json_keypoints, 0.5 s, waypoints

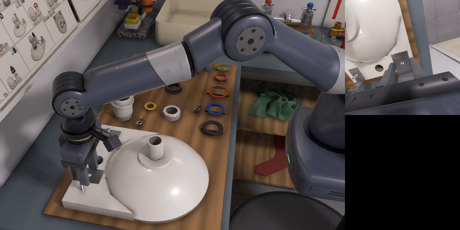R 646 284 883, 0 0 -100, -1 100 0, 39. Base. Camera 364 745 1494, 14 -75 -65, -98 -21 2
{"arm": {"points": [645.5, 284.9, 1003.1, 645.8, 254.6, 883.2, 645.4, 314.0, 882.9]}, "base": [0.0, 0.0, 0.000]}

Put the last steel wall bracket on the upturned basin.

{"arm": {"points": [645.9, 287.5, 977.0, 646.3, 259.7, 857.2, 645.9, 313.9, 856.9]}, "base": [0.0, 0.4, 0.000]}
